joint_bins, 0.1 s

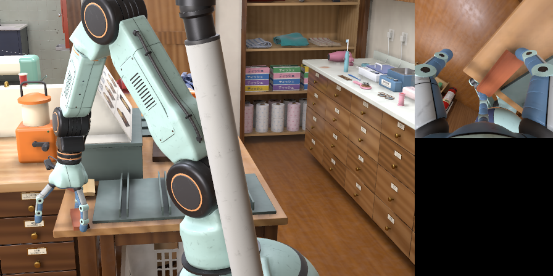R joints 42 19 120 24 32 101, 313 -268 18, 10 3 -99, -95 -30 -11, 123, tips 0 -69 148, 61 33 147, -61 33 147. Torso joints 180. Base. Camera -26 1025 633, -1 -95 -30, -100 1 0

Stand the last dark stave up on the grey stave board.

128 128 128 128 128 128 185 128 128 128 128 128 128 128 128 128 128 128 128 128
